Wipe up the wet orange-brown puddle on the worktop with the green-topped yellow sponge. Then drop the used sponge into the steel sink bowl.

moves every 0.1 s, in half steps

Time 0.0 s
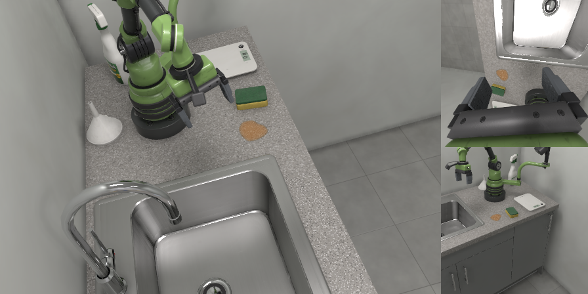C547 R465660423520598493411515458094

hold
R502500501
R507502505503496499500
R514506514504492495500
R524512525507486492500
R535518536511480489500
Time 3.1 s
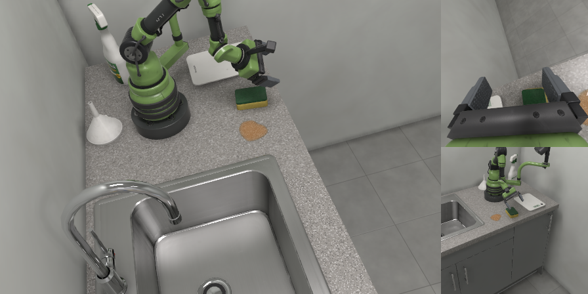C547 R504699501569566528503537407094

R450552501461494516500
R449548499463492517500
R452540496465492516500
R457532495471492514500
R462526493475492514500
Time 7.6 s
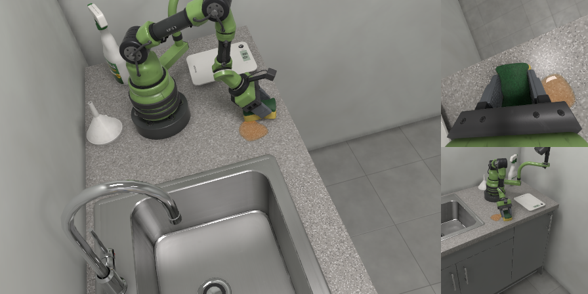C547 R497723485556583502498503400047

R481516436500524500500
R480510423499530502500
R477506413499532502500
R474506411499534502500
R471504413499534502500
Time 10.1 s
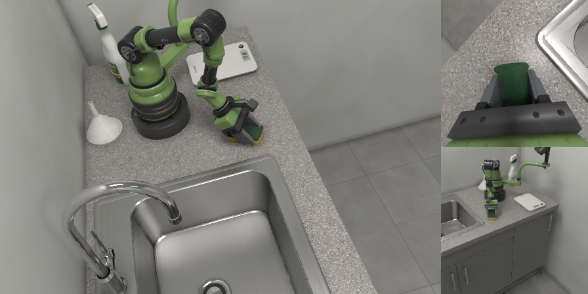C547 R485724462553583484465504406047

R485478427497526501500
R497466434498522499500
R504462443498518499500
R504470463
hold
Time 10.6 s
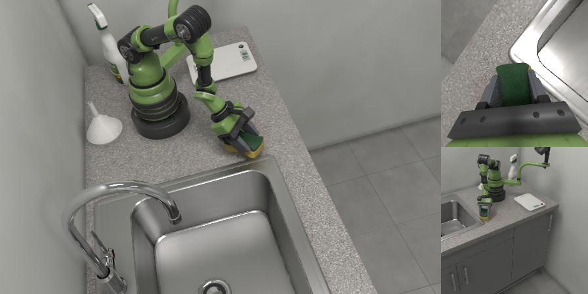C547 R484718449550583475451504413047

hold
R501498498
hold
hold
R491490475500504500500
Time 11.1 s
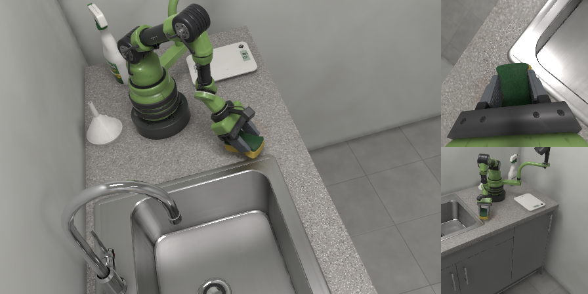C547 R484718448550583475450503413047

R483480446498510499500
R473472413496516498500
R467470396494520498500
R461478383494522498500
R461490378494524498500
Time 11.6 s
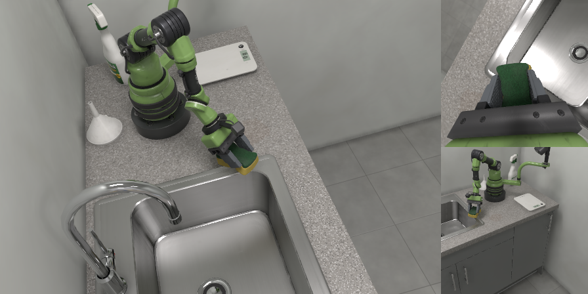C547 R478713428547582467440502420047

R459506378494524498500
R461522383494524498500
R466544398494520498500
R471566417496516498500
R479584440496512498500
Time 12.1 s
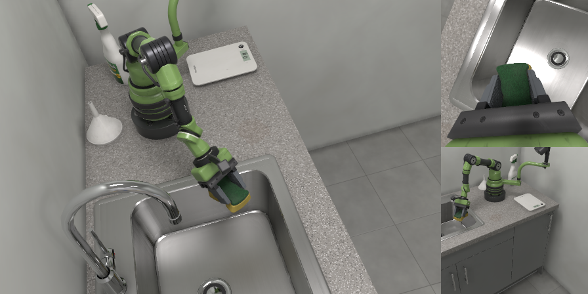C547 R470720406543580458429501429047

R484594455
R487600462497506501500
R488600467497506501500
R490592472
R492578477
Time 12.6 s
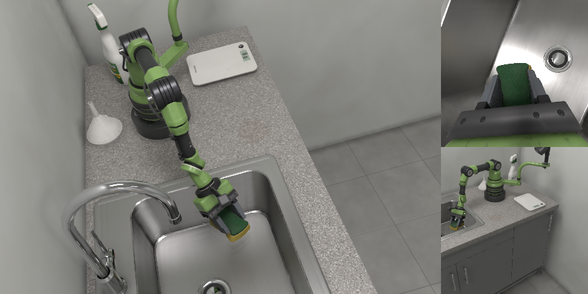C547 R468741398541579455426500432047

R495550485500502500500
hold
hold
R500502500
hold
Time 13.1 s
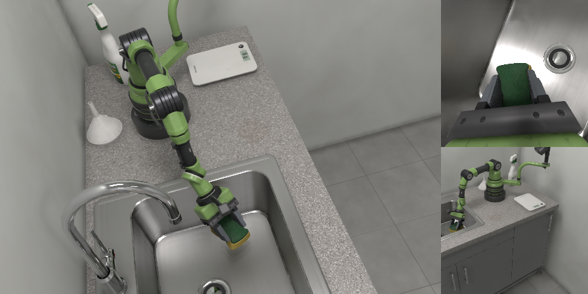C547 R467745397541579455426500433047

hold
R500500500500500500540
R500500500500500500540
R500500500500500500535
hold
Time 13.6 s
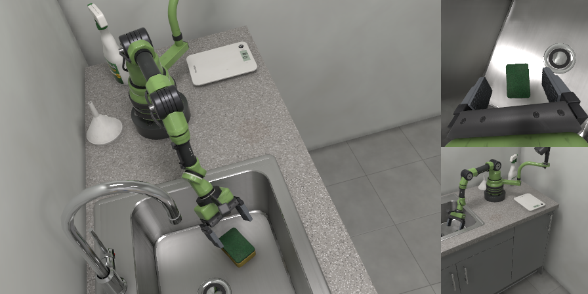C547 R467745397541579455426500433094

hold
hold
R498488504
R496464509
R493434517
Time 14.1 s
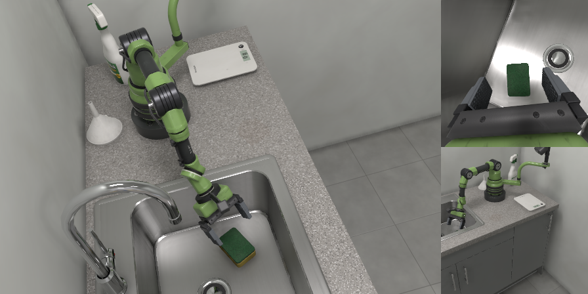C547 R467742398541579455426500433094

R489410521
R488396525
R487388527
R487386527
R487386527
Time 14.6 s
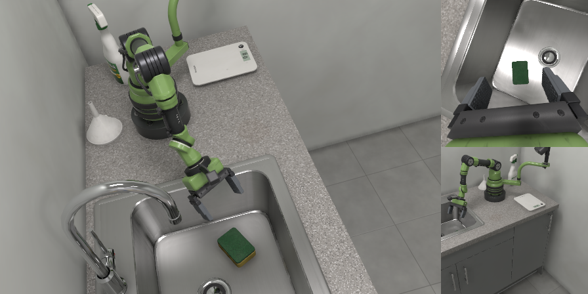C547 R464719403541579454426500433094

R488396525
R489412521
R491438516
R494466509
hold
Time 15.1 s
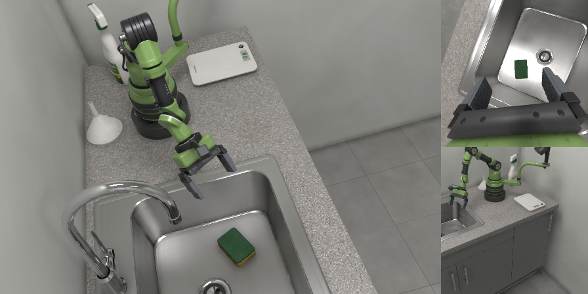C547 R462705407541579455426500433094

hold
hold
hold
hold
hold
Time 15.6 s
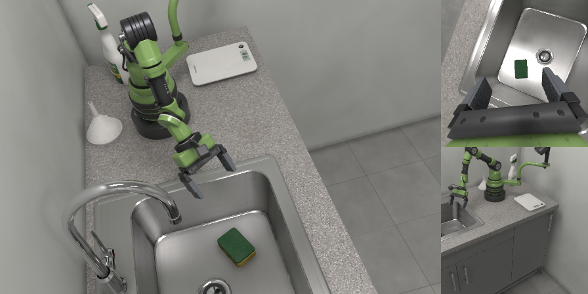C547 R462704407541579455426500433094

hold
hold
hold
hold
hold
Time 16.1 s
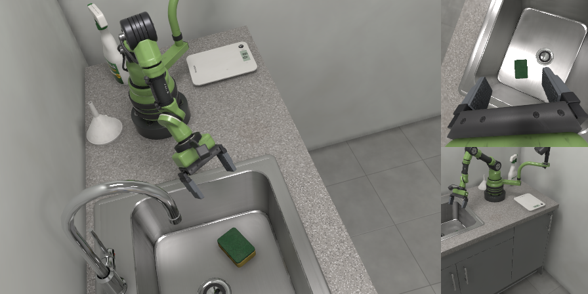C547 R462704407541579455426500433094

hold
hold
hold
hold
hold
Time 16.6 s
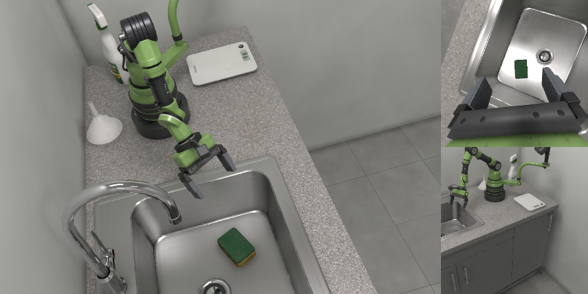C547 R462704407541579455426500433094

done
